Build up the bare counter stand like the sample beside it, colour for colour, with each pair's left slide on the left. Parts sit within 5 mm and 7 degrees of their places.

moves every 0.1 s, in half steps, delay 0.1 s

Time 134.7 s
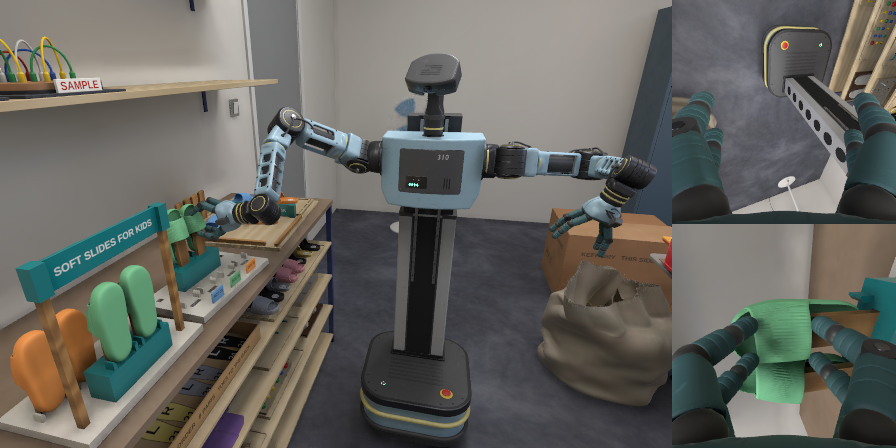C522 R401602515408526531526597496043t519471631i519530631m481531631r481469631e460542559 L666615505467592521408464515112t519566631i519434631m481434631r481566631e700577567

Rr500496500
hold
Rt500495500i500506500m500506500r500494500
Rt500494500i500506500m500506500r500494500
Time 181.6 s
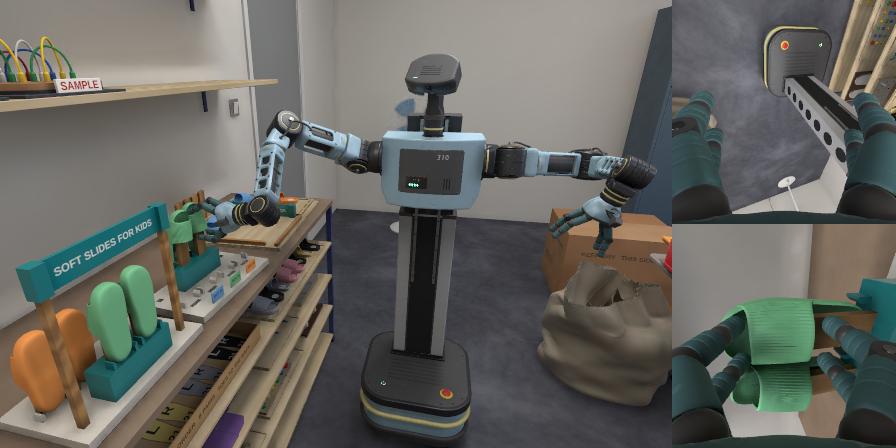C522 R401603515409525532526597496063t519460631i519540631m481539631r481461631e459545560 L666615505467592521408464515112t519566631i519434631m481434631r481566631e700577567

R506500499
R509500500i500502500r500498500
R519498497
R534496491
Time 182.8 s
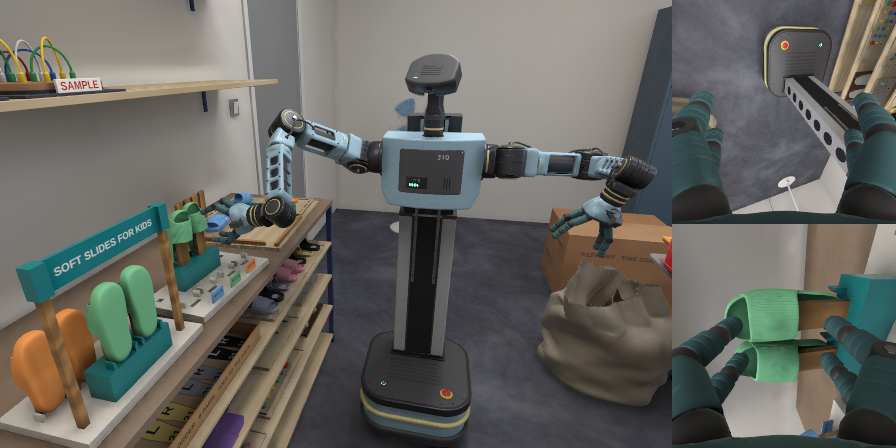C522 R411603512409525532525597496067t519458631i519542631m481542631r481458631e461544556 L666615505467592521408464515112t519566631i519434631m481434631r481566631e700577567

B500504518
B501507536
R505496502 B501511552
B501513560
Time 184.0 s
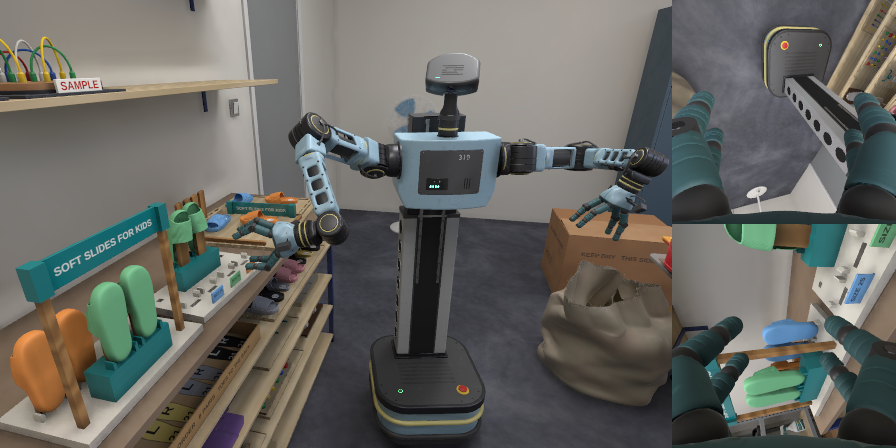C522 R443603470404525507526597503067t519458631i519542631m481542631r481458631e480543525 L691615529463592512407464491112t519566631i519434631m481434631r481566631e709577597

hold
R482494517496512502500
R457490533491522505500
R428486551488532507500
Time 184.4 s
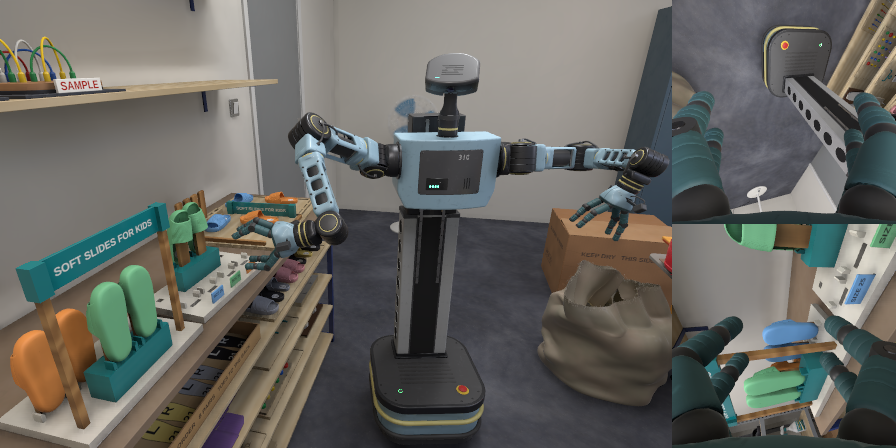C522 R442602471404525510525597501067t519458631i519542631m481542631r481458631e480544526 L692615528463592512407464491112t519566631i519434631m481434631r481566631e709577597

R411486563487536509500
R402486570487538509500
R398490572488536511500
R395494571490532510500
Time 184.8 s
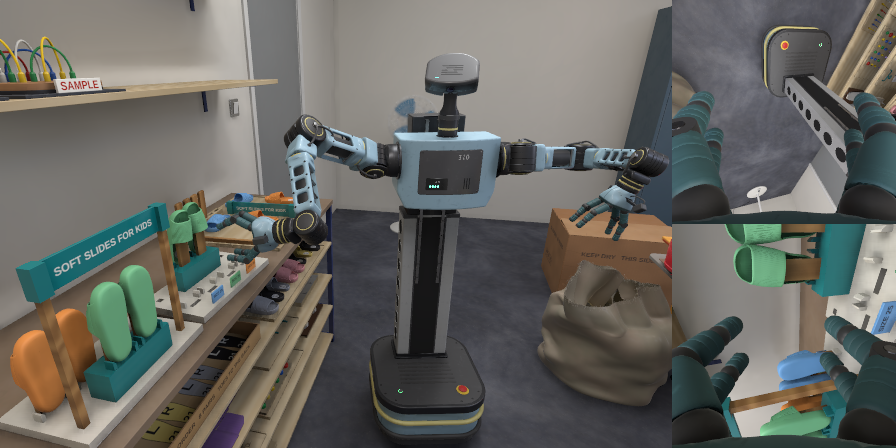C522 R428600481406522528520597489067t519458631i519542631m481542631r481458631e475546530 L691615529463592512407464491112t519566631i519434631m481434631r481566631e709577597

R395500567491528509500
R407506555495518507500
R425508541
R453506526499504503500
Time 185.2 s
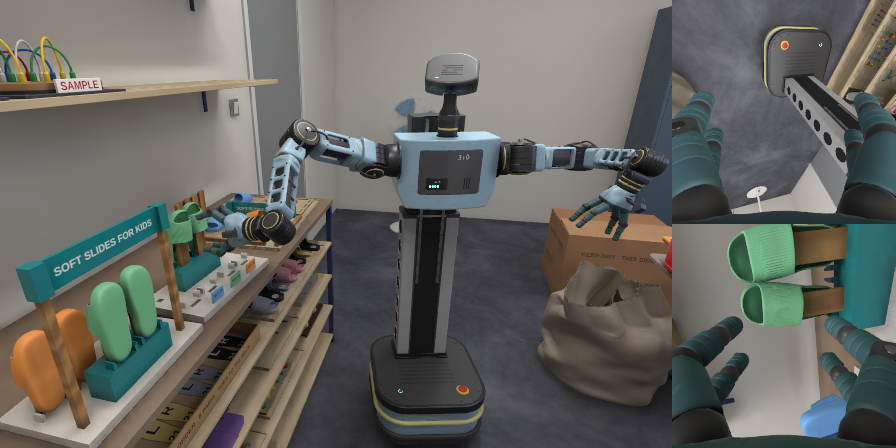C522 R413600491410519540513598483067t519458631i519542631m481542631r481458631e472549533 L691615529463592512407464491112t519566631i519434631m481434631r481566631e709577597

hold
hold
hold
hold
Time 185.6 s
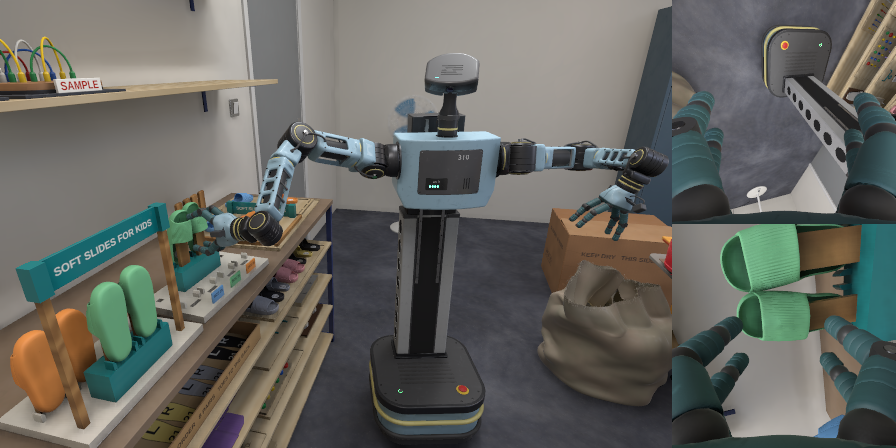C522 R407601494411518541512598482067t519458631i519542631m481542631r481458631e471550534 L691615529463592512407464491112t519566631i519434631m481434631r481566631e709577597

hold
hold
R501500502
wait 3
R487502509498496501500
R475506516497492499500
R468508520
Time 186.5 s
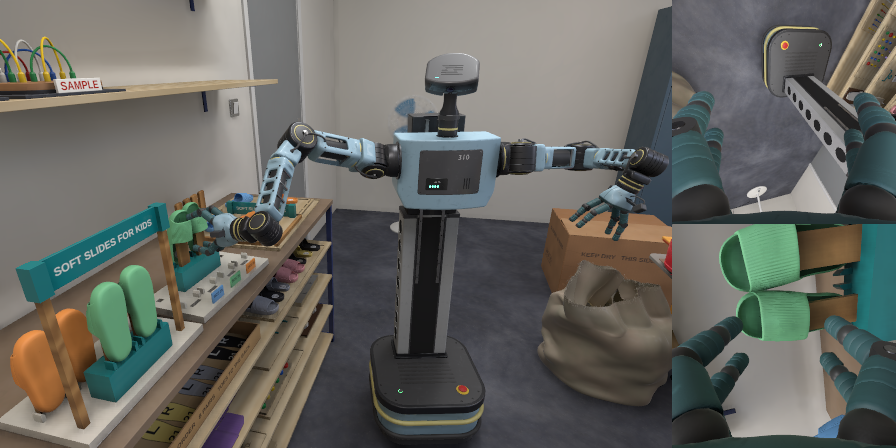C522 R405602495410518540512598482067t519458631i519542631m481542631r481458631e470551536 L691615528463592512407464491112t519566631i519434631m481434631r481566631e709577597

R469508519497494499500
R470506516
R472506515
R474504514
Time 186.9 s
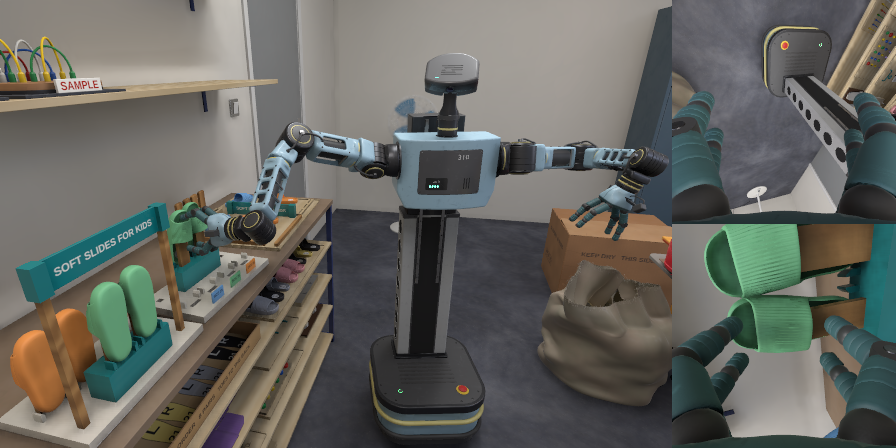C522 R400603497409519538513597481067t519458631i519542631m481542631r481458631e468551539 L691615529463592512407464491112t519566631i519434631m481434631r481566631e709577597

R475504513
R483502511
R490500508
hold
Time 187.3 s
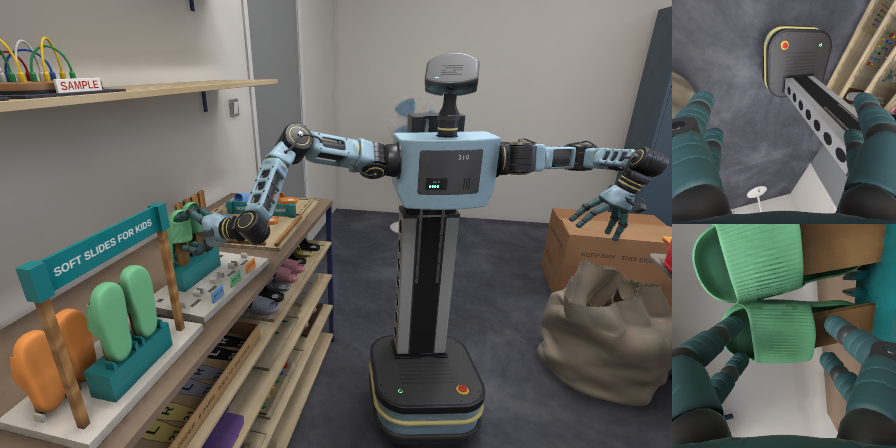C522 R397604499409519537513597481067t519458631i519542631m481542631r481458631e468552540 L691615529463592512407464491112t519566631i519434631m481434631r481566631e709577597

Rt500506500i500494500m500493500r500506500
Rt500512500i500488500m500487500r500512500
Rt500512500i500488500r500512500
Rt500512500i500488500m500488500r500508500
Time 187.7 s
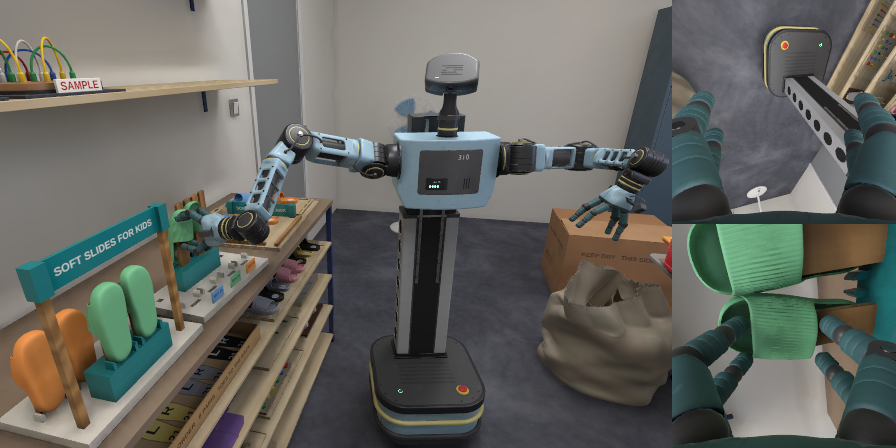C522 R397604499409519537513597481054t519466631i519536631m481535631r481464631e468552540 L691615528463592512407464491112t519566631i519434631m481434631r481566631e709577597

Rt500501500i500498500m500499500r500502500
R501500502t500502499i500495499m500497499r500504499
Rm500497499
hold
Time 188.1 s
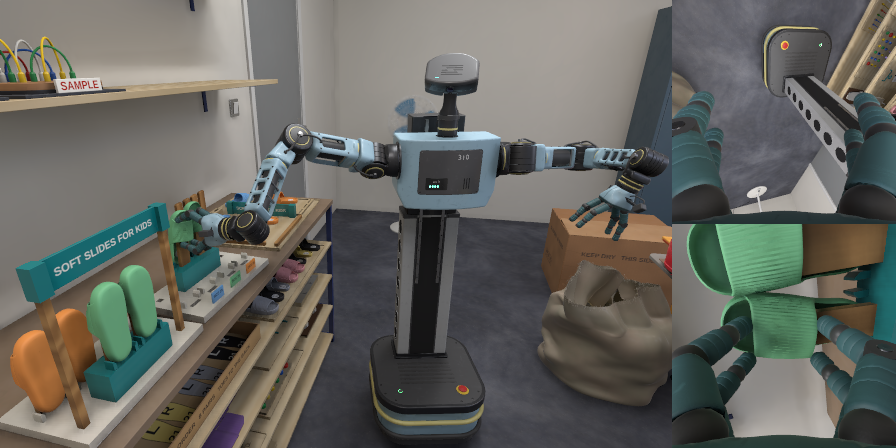C522 R397604499409519537513597481051t519467631i519535631m481533631r481466631e468552540 L691615528463592512407464491112t519566631i519434631m481434631r481566631e709577597

Rm500497500r500502500
hold
hold
R499494503502496499500
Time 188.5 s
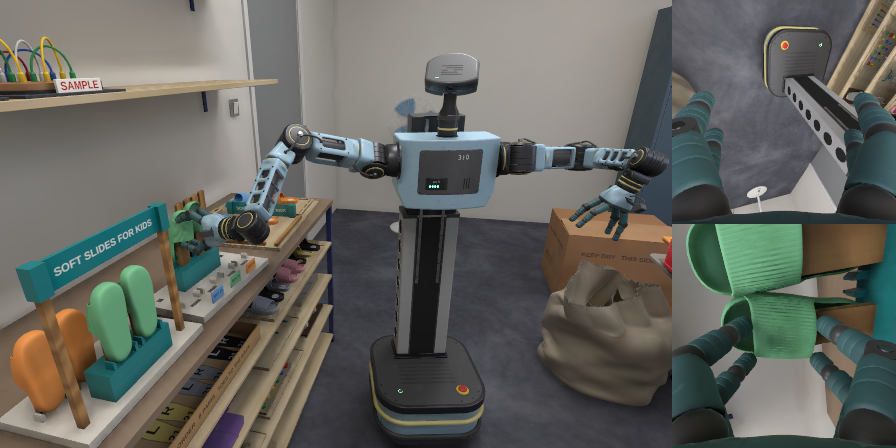C522 R397604499409519537513597481051t519467631i519534631m481532631r481466631e468552540 L691615529463592512407464491112t519566631i519434631m481434631r481566631e709577597

R499490503505492497500
R497488504512486493500
R496488505514484492500
R494490506510486490500
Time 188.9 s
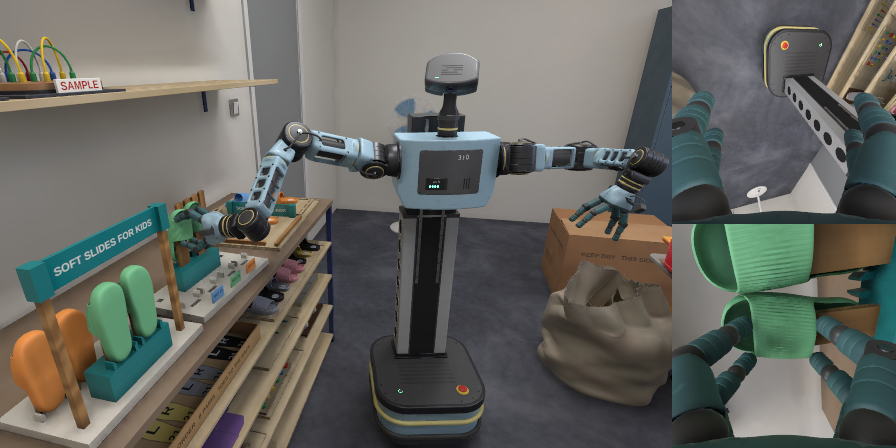C522 R396602499408520532517598487050t519467631i519534631m481532631r481466631e467550543 L691615529463592512407464491112t519566631i519434631m481434631r481566631e709577597

R494492506503492489500
R494496506
R496500505497500495500
R499504503
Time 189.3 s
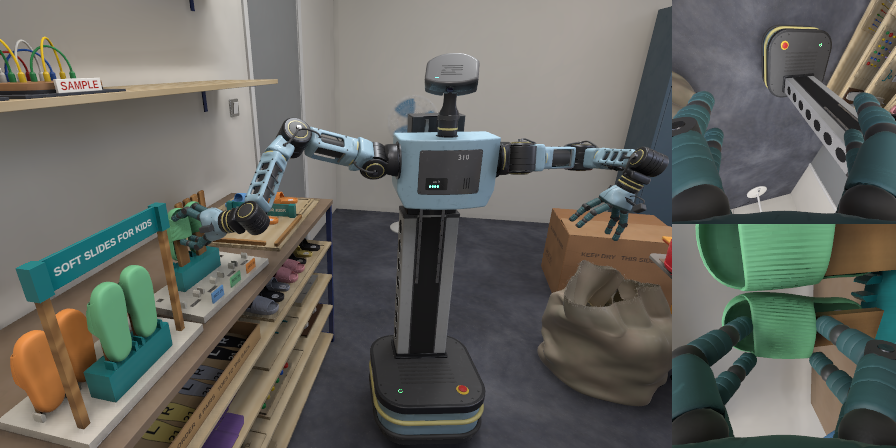C522 R395602499408524529522597489050t519467631i519534631m481532631r481466631e466549545 L691615529463592512407464491112t519566631i519434631m481434631r481566631e709577597

R501506502
hold
hold
hold
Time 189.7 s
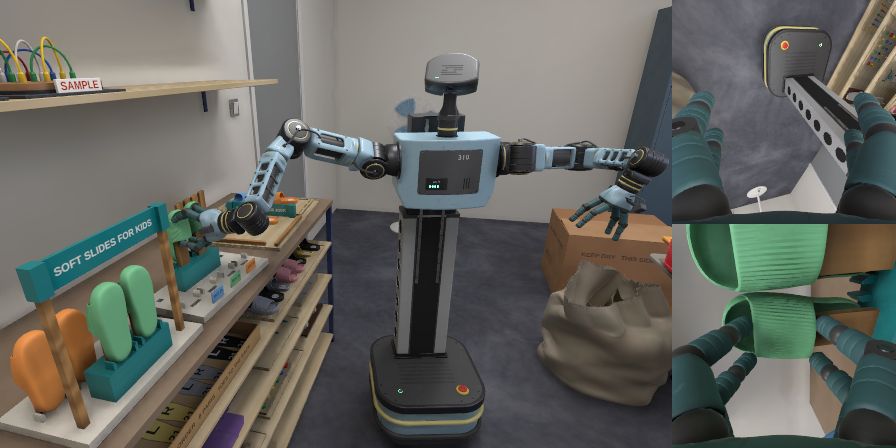C522 R395603499408525530523597488050t519467631i519534631m481532631r481466631e466549545 L691615528463592512407464491112t519566631i519434631m481434631r481566631e709577597

R500498500
R499496498503500501500
R499496494505498502500
R498496492
R499500494
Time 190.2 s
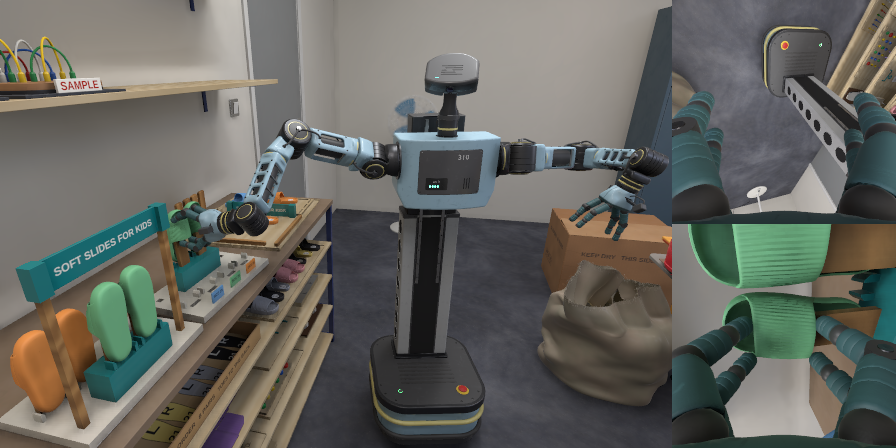C522 R395603498408524530522597490050t519467630i519534631m481532631r481466631e466550545 L691615528463592512407464491112t519566631i519434631m481434631r481566631e709577597

R501504497503500501500
hold
hold
hold
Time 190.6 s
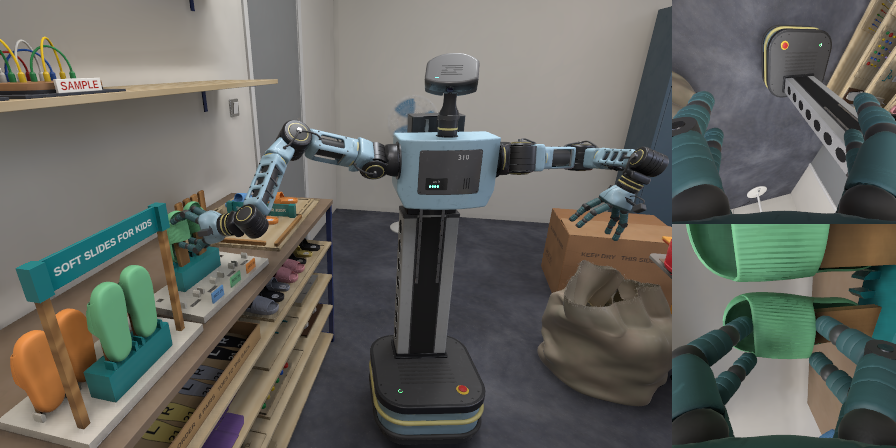C522 R395603498407523530522597492050t519467630i519534631m481532631r481466631e467550543 L691615529463592512407464491112t519566631i519434631m481434631r481566631e709577597

hold
R501500502
hold
R499502503
hold
Rt500502500i500497500
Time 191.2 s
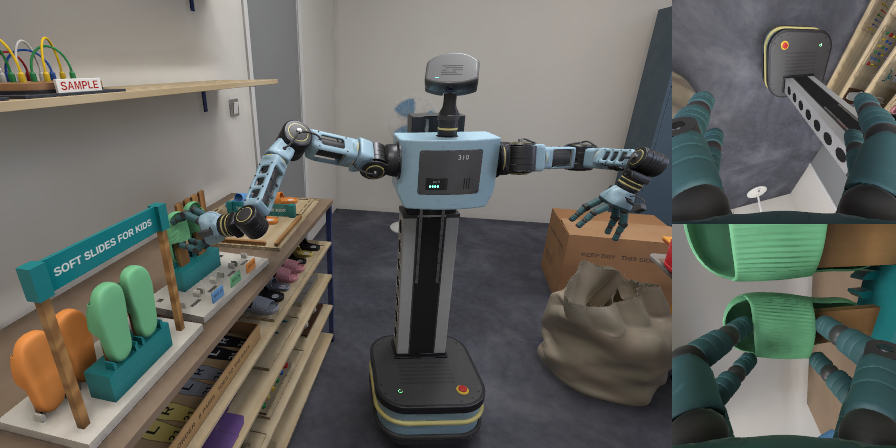C522 R395604498407523530522597492050t519468630i519534631m481532631r481466631e467551543 L691615528463592512407464491112t519566631i519434631m481434631r481566631e709577597

R501498502
hold
Rr500502500
hold
Rt500501500i500498500
Ri500499500m500499500r500501500
Rt500499500i500501500m500501500r500499500
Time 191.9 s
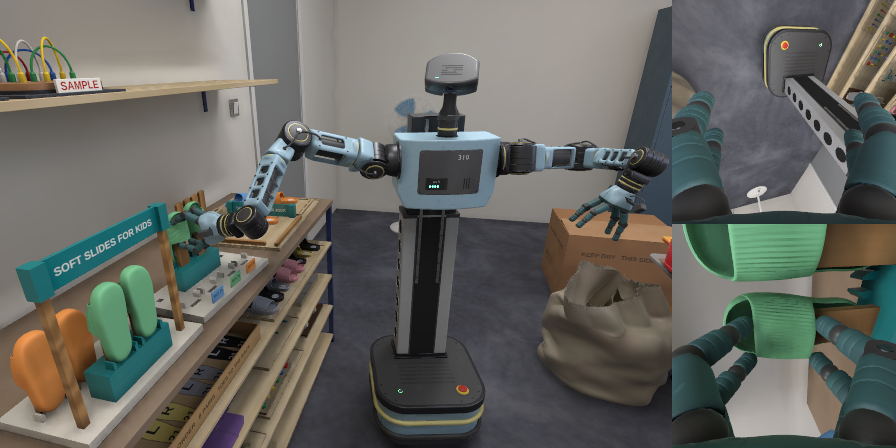C522 R395604498407523530522597492049t519468631i519534631m481531631r481467631e467551543 L691615529463592512407464491112t519566631i519434631m481434631r481566631e709577597

Rt500498500i500502500m500502500r500498500
hold
Rm500502500
Rt500494500i500505500m500507500r500495500
Rt500494500m500507500r500495500
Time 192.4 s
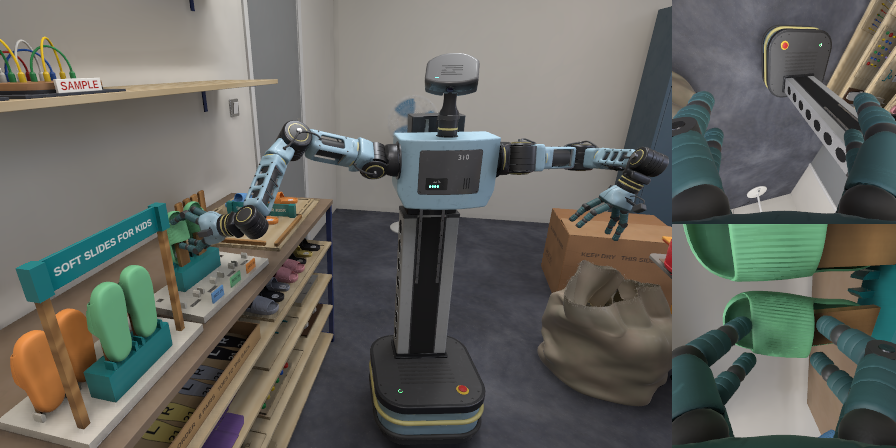C522 R395603498407523530522597492053t519466631i519535631m481533631r481465631e467551543 L691615529463592512407464491112t519566631i519434631m481434631r481566631e709577597

Rr500495500
hold
hold
R504498503
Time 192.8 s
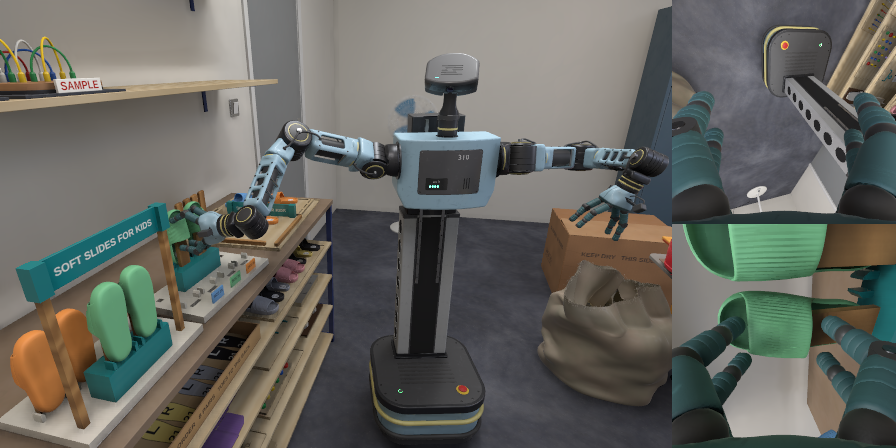C522 R395604498407523530522597492063t519460631i519539631m481539631r481460631e467551543 L691615529463592512407464491112t519566631i519434631m481434631r481566631e709577597

hold
R505498502
R504498500t500498500i500503500m500503500r500498500
R506500499
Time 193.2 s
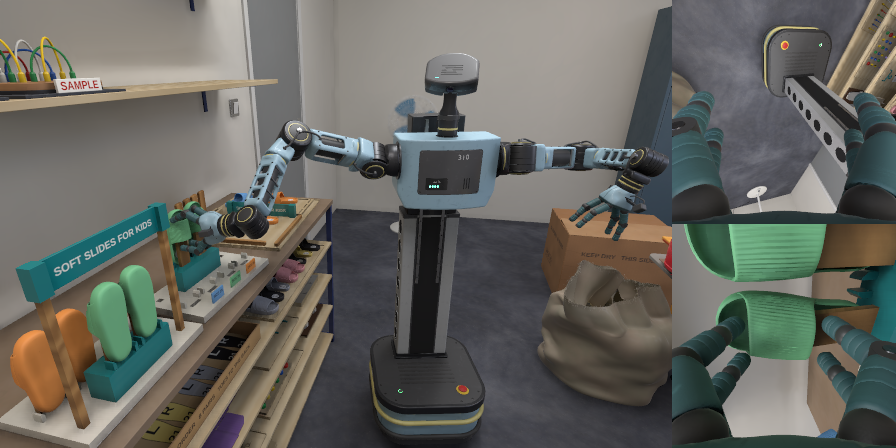C522 R395603497407523530522597492063t519460631i519539631m481539631r481460631e467550543 L691615529463592512407464491112t519566631i519434631m481434631r481566631e709577597

R509500500
R520498496m500501500
R534496491
R548496487
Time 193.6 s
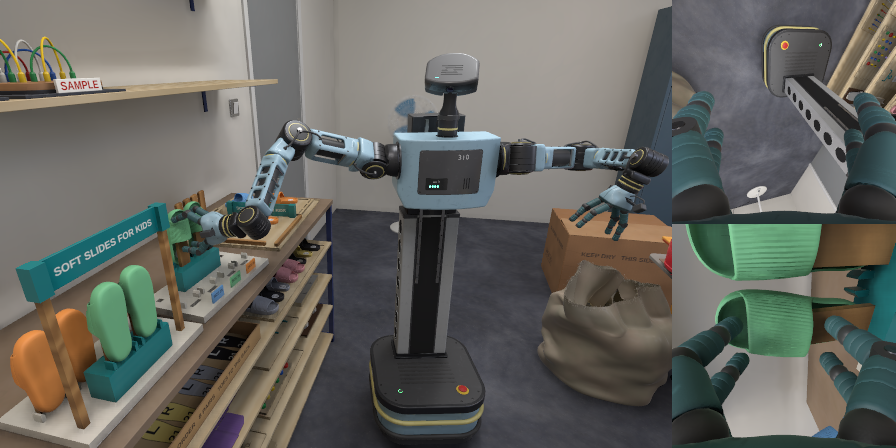C522 R397603497407523530522597492067t519458631i519542631m481542631r481459631e467550542 L691615529463592512407464491112t519566631i519434631m481434631r481566631e709577597

R553496485
R542496489
hold
hold
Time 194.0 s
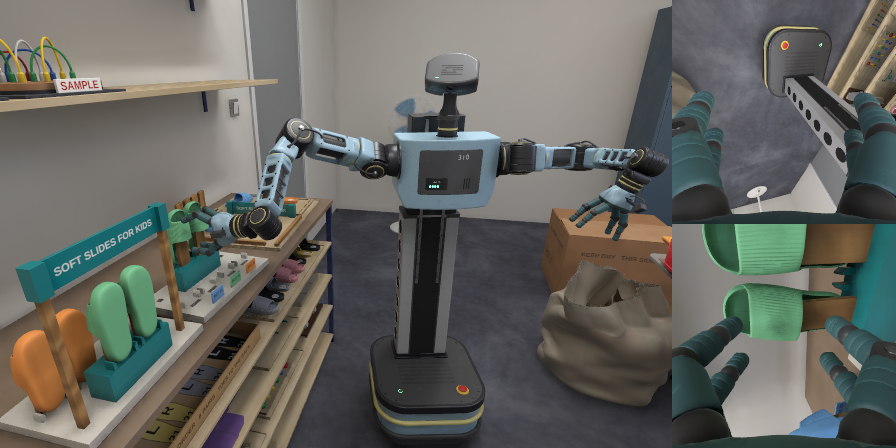C522 R405603494407523530522597492067t519458631i519542631m481542631r481458631e468548541 L691615528463592512407464491112t519566631i519434631m481434631r481566631e709577597

hold
hold
R509494525497502499500
R516490550496502497500
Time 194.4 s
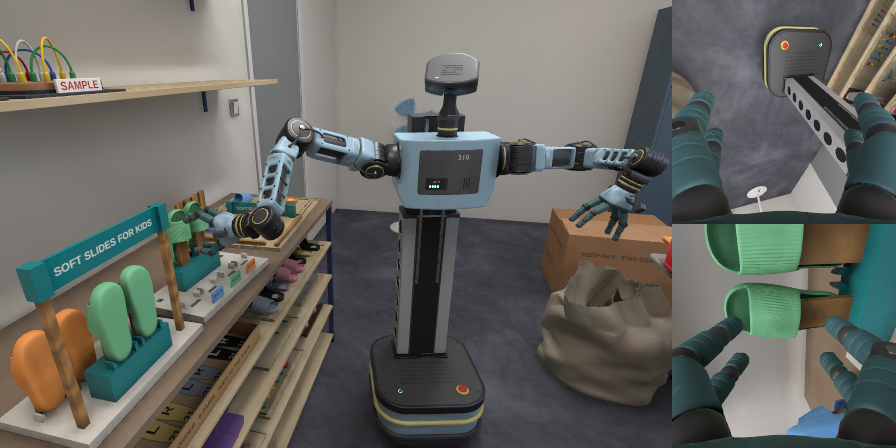C522 R406603495408523530522597492067t519458631i519542631m481542631r481458631e468548541 L691615528463592512407464491112t519566631i519434631m481434631r481566631e709577597

R524486573495502496500
R528484585495502496500
R528484585495504496500
R525486575
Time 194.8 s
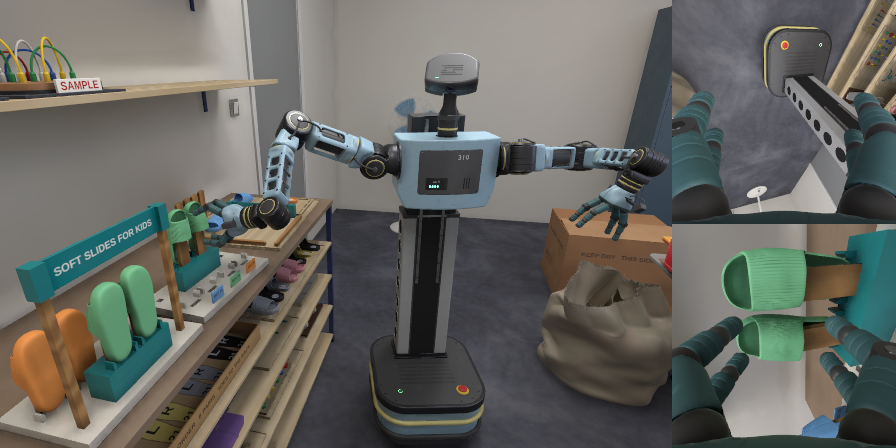C522 R409601505408526529524597489067t519458631i519542631m481542631r481458631e467544550 L691615529463592512407464491112t519566631i519434631m481434631r481566631e709577597

R517490552498504496500
hold
hold
R498500505
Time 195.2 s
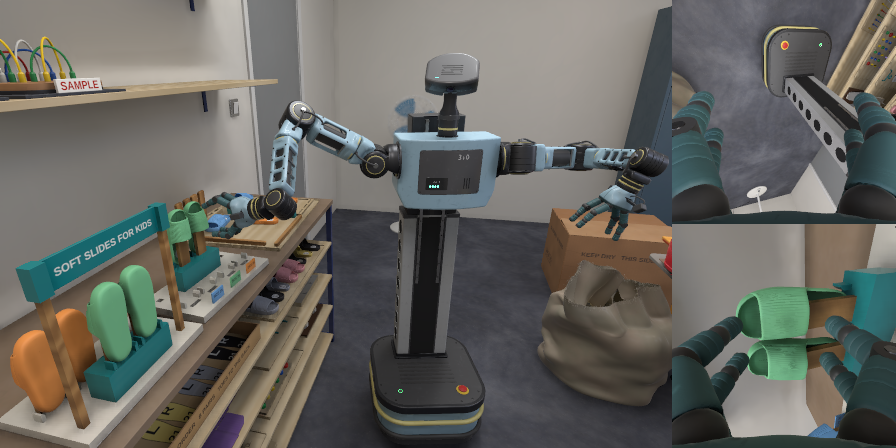C522 R412599513409528530525596488067t519458631i519542631m481542631r481458631e468538557 L691615529463592512407464491112t519566631i519434631m481434631r481566631e709577597

hold
R499500503
hold
R499500503
R489504508499498503500
R475508513
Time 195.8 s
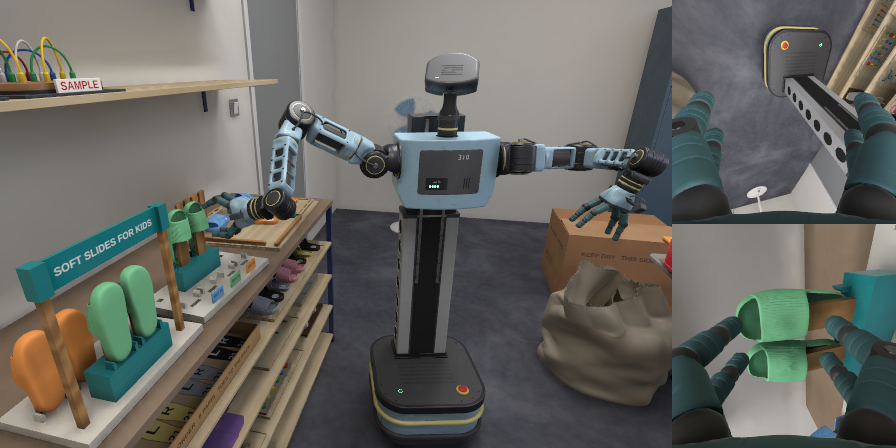C522 R412600513409528531525596488067t519458631i519542631m481542631r481458631e468538557 L691615529463592512407464491112t519566631i519434631m481434631r481566631e709577597

R467510516499498503500
R467508516499498503500
R471508514
R473508513
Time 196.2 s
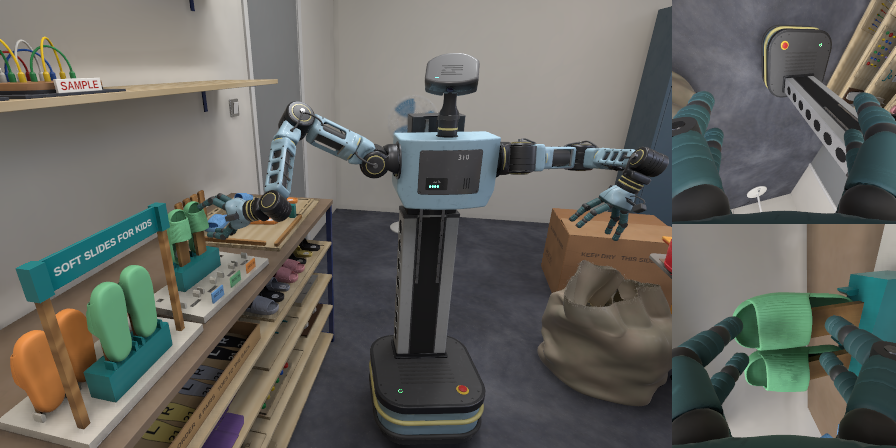C522 R407601515408527530524596488067t519458631i519542631m481542631r481458631e468538558 L691615529463592512407464491112t519566631i519434631m481434631r481566631e709577597

R474506510
R476506511
R483504507
R491502505
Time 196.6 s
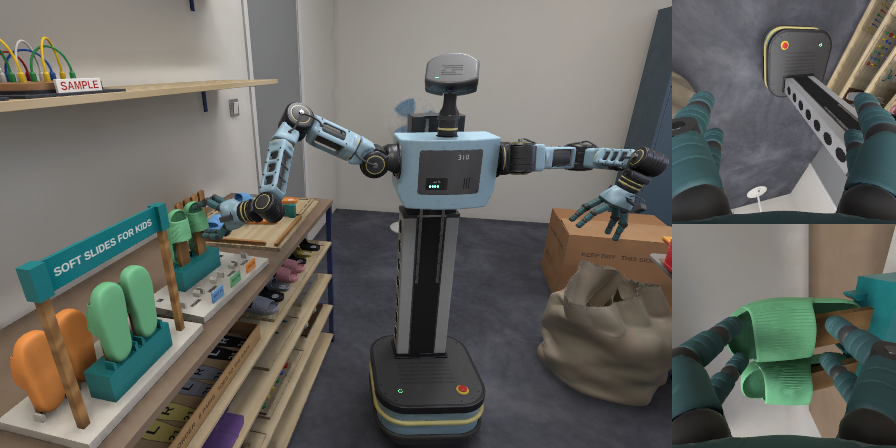C522 R402602517408526529523596488067t519458631i519542631m481542631r481458631e468539558 L691615529463592512407464491112t519566631i519434631m481434631r481566631e709577597

hold
Rt500507500i500494500m500494500r500506500
Rt500513500i500488500m500488500r500512500
Rt500513500i500488500m500488500r500512500
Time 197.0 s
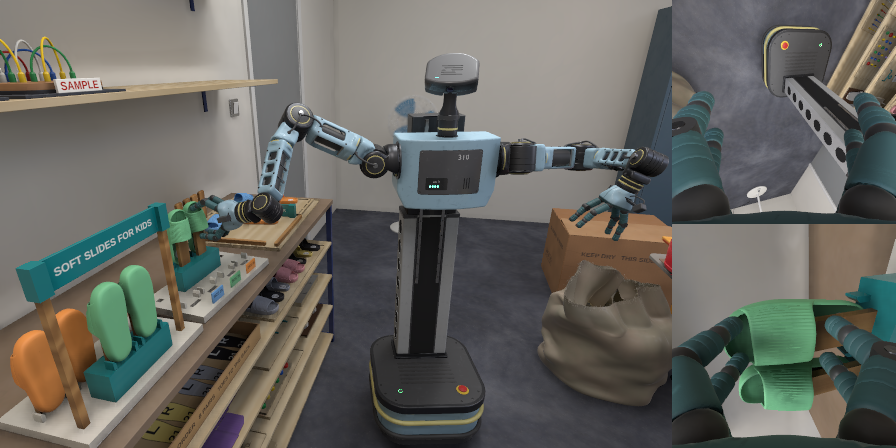C522 R401603517408526529523596488066t519459631i519542631m481541631r481459631e468539558 L691615529463592512407464491112t519566631i519434631m481434631r481566631e709577597

Rt500512500i500488500m500488500r500512500
Rt500501500i500498500m500498500r500502500
Rt500501499i500495499m500496499r500503499
Rt500501499
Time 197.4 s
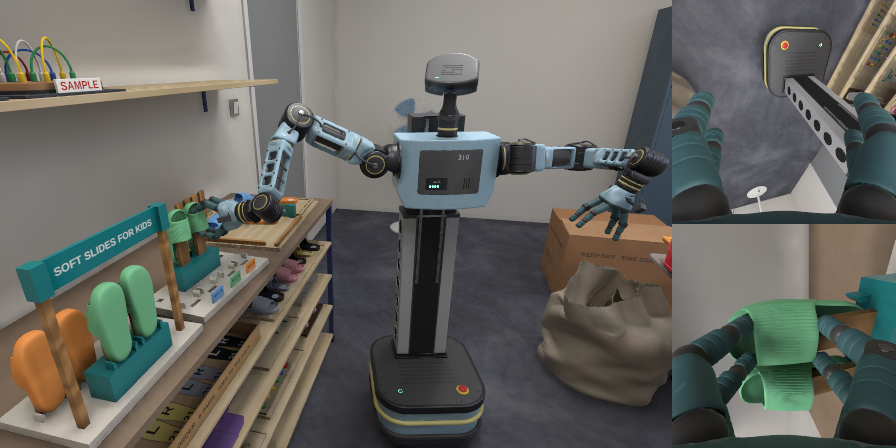C522 R401603517408526529523596488051t519468631i519535631m481535632r481467632e468539558 L691615529463592512407464491112t519566631i519434631m481434631r481566631e709577597

Rm500495499
Ri500496500m500496500
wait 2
R500496500502500499500
R498494496506500499500
R497494495510500497500
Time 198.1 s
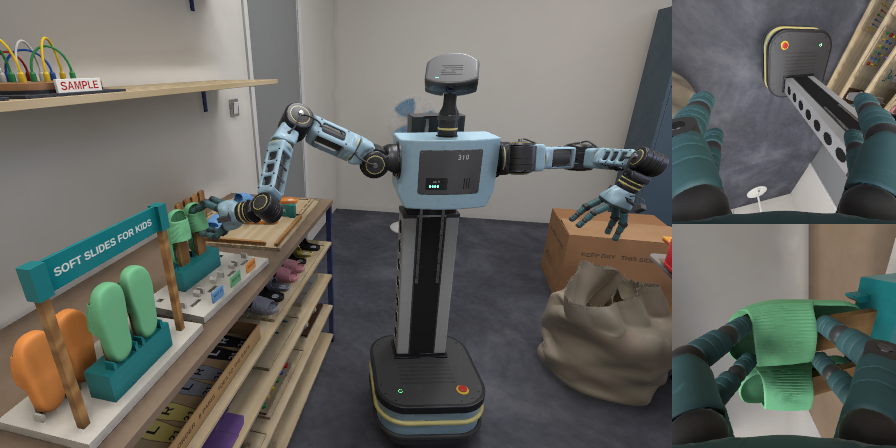C522 R401603517408526529524596488051t519467631i519534631m481534631r481467631e468539558 L691615529463592512407464491112t519566631i519434631m481434631r481566631e709577597

R496496493512500498500
R496498493512500498500
R495500496511500499500
R498502496
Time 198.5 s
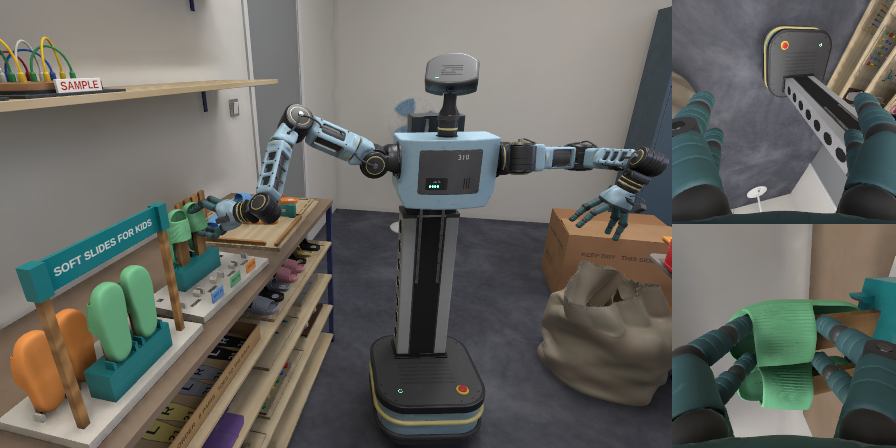C522 R401602516409526531525597495051t519467631i519534631m481534631r481467631e467541556 L691615529463592512407464491112t519566631i519434631m481434631r481566631e709577597

R499506498
R500506500
hold
hold
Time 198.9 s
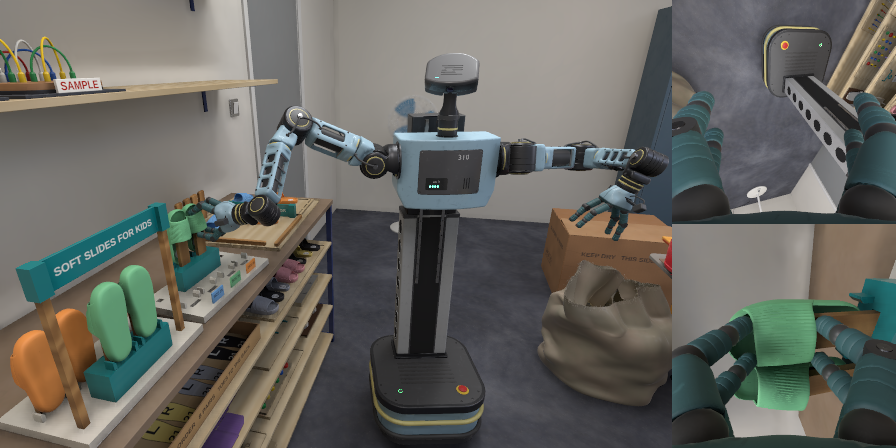C522 R400603515409525532525597497050t519467631i519534631m481533631r481467631e467542556 L691615529463592512407464491112t519566631i519434631m481434631r481566631e709577597

hold
Ri500498500m500498500r500502500
Rt500501500i500499500m500499500r500501500
Rt500499500i500501500m500501500r500499500
Rt500496500i500503500m500503500r500497500
Rt500494500i500505500m500506500r500494500
Rt500494500i500506500m500506500r500494500
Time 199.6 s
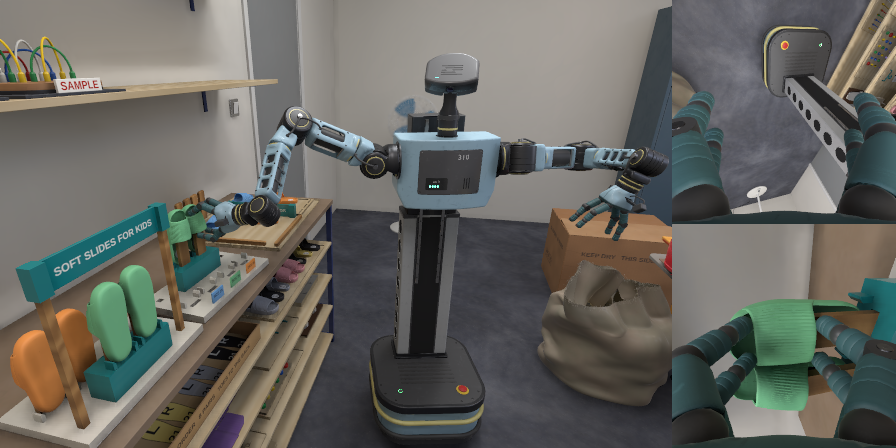C522 R400603515409525532525597497054t519465631i519535631m481535631r481465631e467542556 L691615529463592512407464491112t519566631i519434631m481434631r481566631e709577597

Ri500504500
hold
hold
R503498501
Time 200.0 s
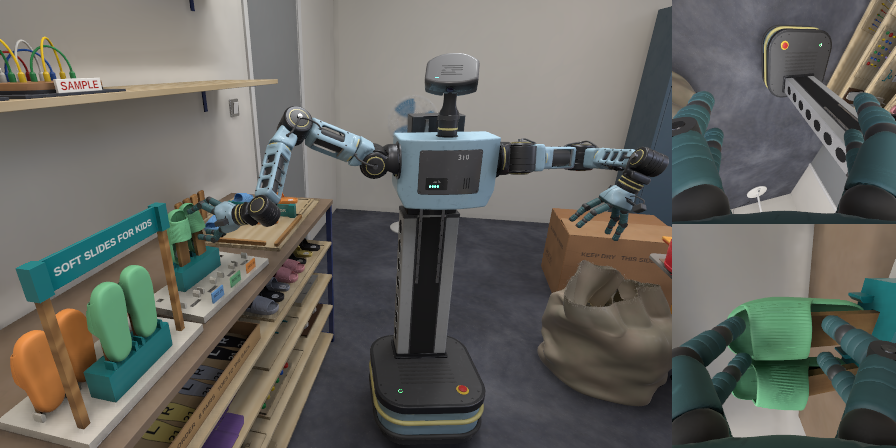C522 R400603515409525532525597497063t519460631i519540631m481540631r481461631e467542556 L691615529463592512407464491112t519566631i519434631m481434631r481566631e709577597

hold
R505498502
R505500502t500498501i500502500m500502500r500498501
R507500501
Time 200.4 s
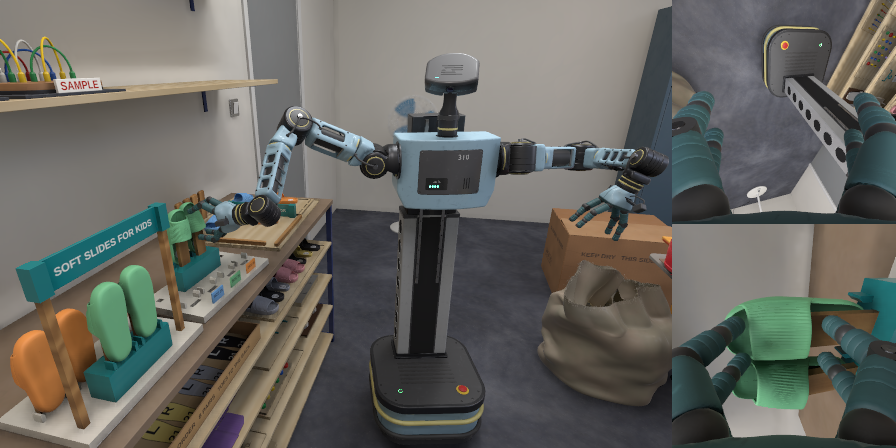C522 R401603515409525532525597497063t519460631i519540631m481540631r481460631e467542556 L691615529463592512407464491112t519566631i519434631m481434631r481566631e709577597

R509500500t500498500i500502500r500498500
R520498496
R534496491
R547496486
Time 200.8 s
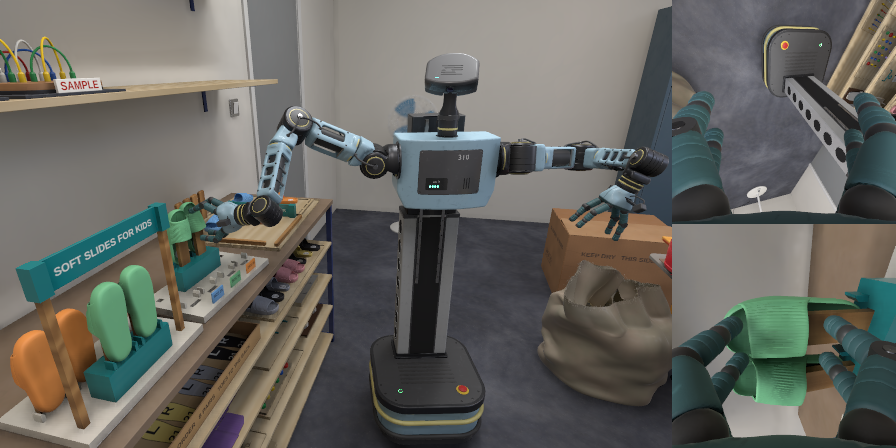C522 R403603515409525532525597497067t519458631i519541631m481541631r481458631e467541555 L691615529463592512407464491112t519566631i519434631m481434631r481566631e709577597

R553496485
R540496490
R522498495
hold
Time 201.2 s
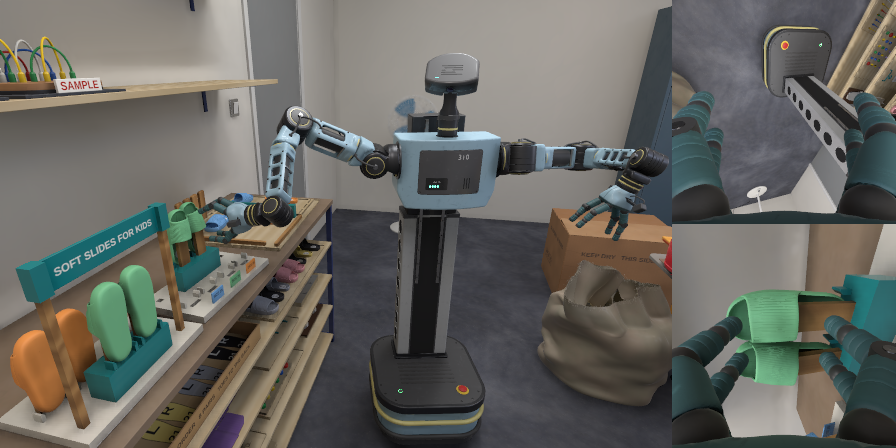C522 R410602512409525532525597497067t519458631i519541631m481542631r481458631e467542555 L691615528463592512407464491112t519566631i519434631m481434631r481566631e709577597

hold
hold
R485492506497500495500
R470486512495502491500
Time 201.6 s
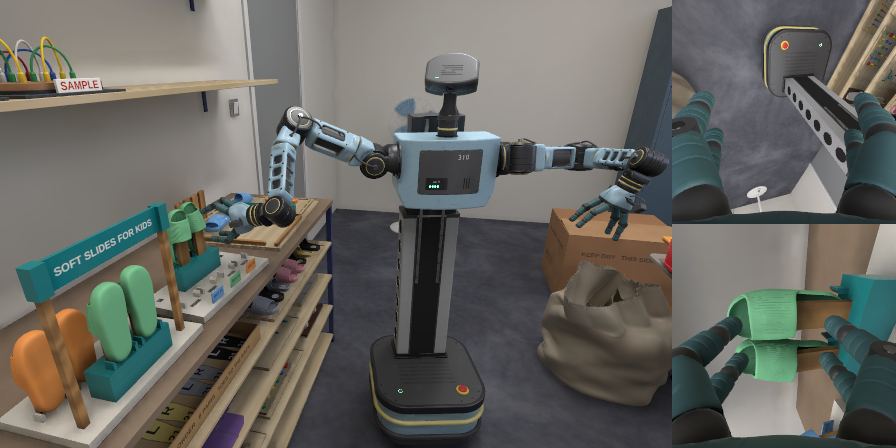C522 R411602512409525532525597497067t519458631i519541631m481542631r481458631e467542555 L691615529463592512407464491112t519566631i519434631m481434631r481566631e709577597

R460486515495502491500
R460490515496502493500
R464498513
R468504513
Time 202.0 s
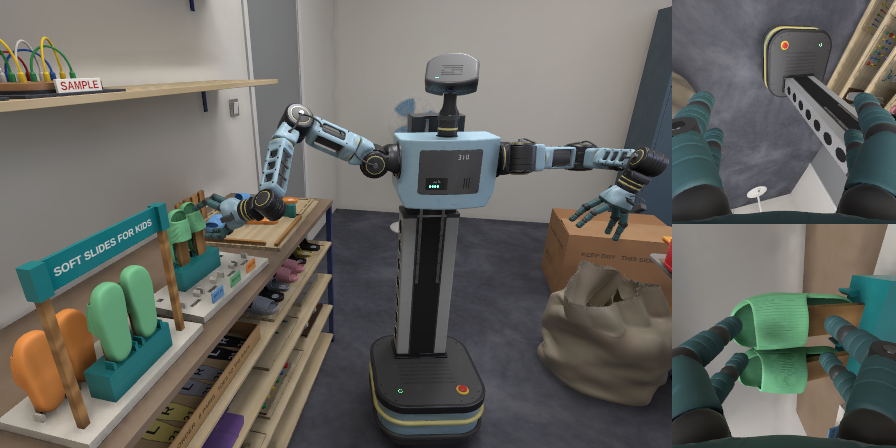C522 R404601514410530532530595494067t519458631i519541631m481542631r481458631e467540557 L691615529463592512407464491112t519566631i519434631m481434631r481566631e709577597

R470508512
R473508513
R480506509
hold
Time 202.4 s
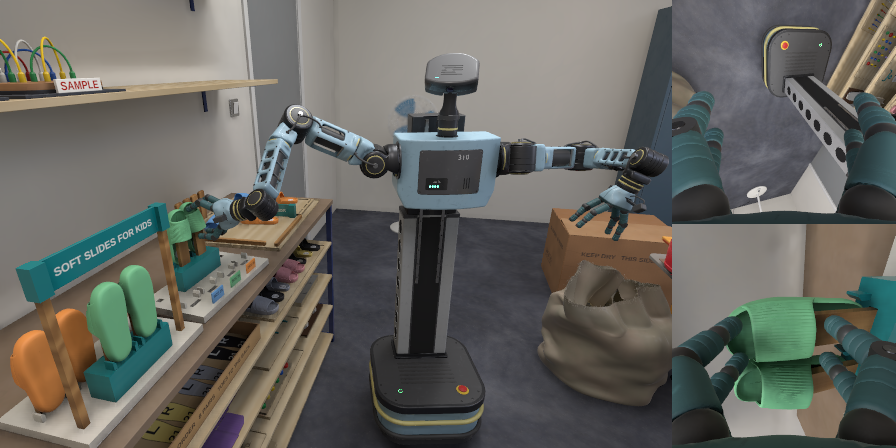C522 R399602516410531532530595494067t519458631i519541631m481542631r481458631e467541558 L691615529463592512407464491112t519566631i519434631m481434631r481566631e709577597

hold
Rt500506500i500494500m500494500r500506500
Rt500512500i500488500m500488500r500512500
Rt500512500r500512500
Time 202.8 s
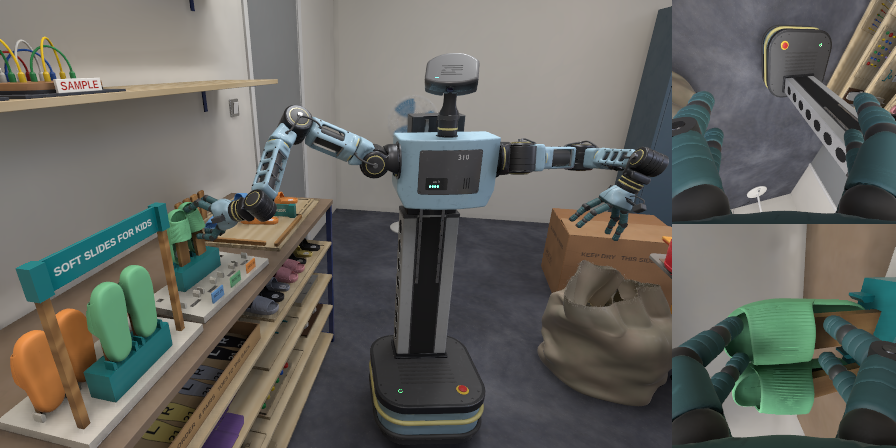C522 R399602516410531532530595494058t519463631i519537631m481537631r481462631e467541558 L691615529463592512407464491112t519566631i519434631m481434631r481566631e709577597

Rt500512500i500488500m500488500r500512500
R501500502t500501500i500498500m500498500r500502500
Rt500502499i500495499m500496499r500504499
Rt500502499
hold
Ri500496499
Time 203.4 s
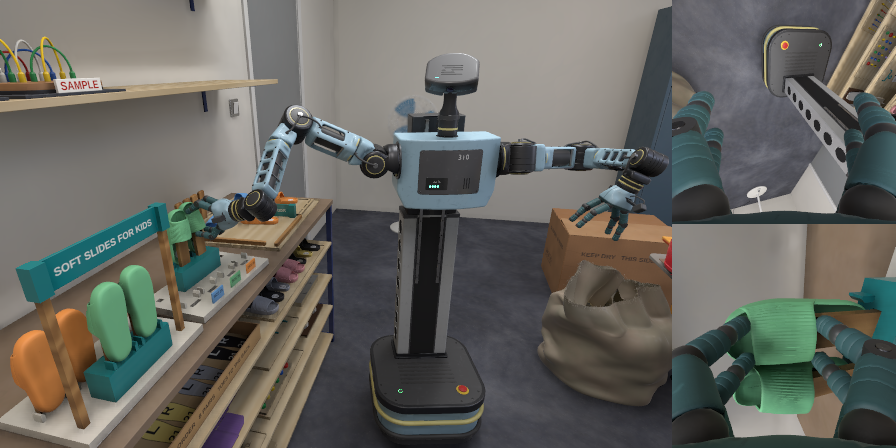C522 R399602516410530532530595494052t519465631i519534631m481534631r481465631e467541558 L691615529463592512407464491112t519566631i519434631m481434631r481566631e709577597

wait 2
R503498501
R504496500501498502500
R506498499503498505500
R507500501504498507500
R507502501
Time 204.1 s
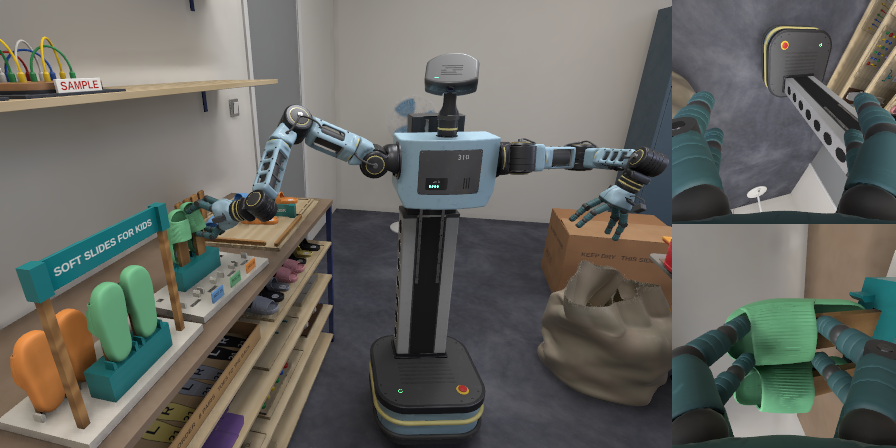C522 R399602515410529532529596495053t519465631i519534631m481534631r481465631e467541557 L691615529463592512407464491112t519566631i519434631m481434631r481566631e709577597

R507504501502498504500
R504506500
R503506501
R501506502500500500500
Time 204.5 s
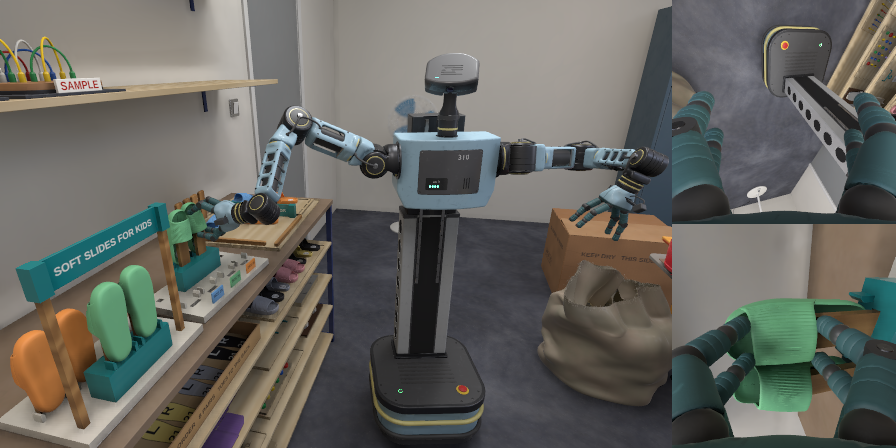C522 R400603515409526531526596496052t519465631i519534631m481534631r481465631e467542557 L691615529463592512407464491112t519566631i519434631m481434631r481566631e709577597

hold
hold
hold
R497500504
